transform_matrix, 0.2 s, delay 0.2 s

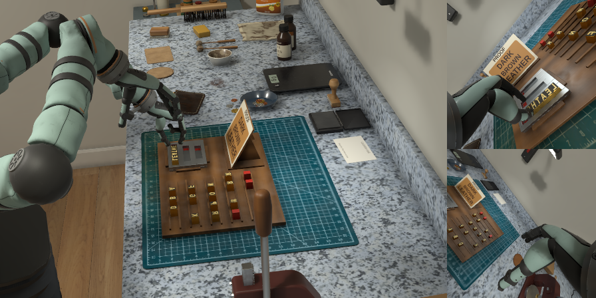R 419 -206 327, 0 0 -100, 100 0 0, 81, tips 13 -10 103, 18 89 104, 3 90 105. L 524 177 58, 5 0 -100, -99 15 -5, 9, tips 13 -24 104, 13 -55 105, 5 -36 58. Base. Camera 261 -1457 952, 20 85 -49, 96 -27 -6
right matrix: -0.002 1.000 0.000 0.419 1.000 0.002 -0.001 -0.206 -0.001 0.000 -1.000 0.327; gripper: 0.081; thumb: 0.013 -0.010 0.103; index: 0.018 0.089 0.104; middle: 0.003 0.090 0.105
left matrix: -0.146 -0.988 0.045 0.524 -0.989 0.146 -0.004 0.177 -0.002 -0.045 -0.999 0.058; gripper: 0.009; thumb: 0.013 -0.024 0.104; index: 0.013 -0.055 0.105; middle: 0.005 -0.036 0.058
base: 0.000 0.000 0.000

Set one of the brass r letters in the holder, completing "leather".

right matrix: -0.002 1.000 0.001 0.419 1.000 0.002 0.001 -0.206 0.001 0.001 -1.000 0.326
left matrix: -0.163 -0.986 0.024 0.551 -0.987 0.163 0.001 0.118 -0.005 -0.024 -1.000 0.063; gripper: 0.010; middle: 0.005 -0.036 0.062
